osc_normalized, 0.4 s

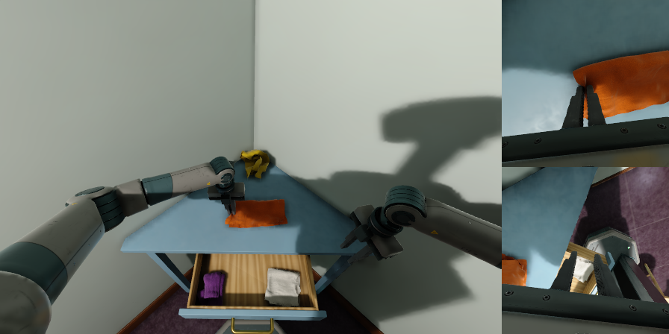R 368 -300 933, -4 13 -99, -97 -24 0, 35. L 578 78 814, 0 -6 -100, -2 -100 6, 8. Base. Head 0 49. Camera 133 -2 1596, 66 0 -75, 0 -100 0

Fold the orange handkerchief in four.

[0.000, 0.000, 0.000, 0.000, 0.000, 0.000, 0.46, -0.003, -0.030, 0.001, 0.004, -0.001, 0.001, 0.89, 0.000, 0.000, 0.000, 0.000, 0.000]
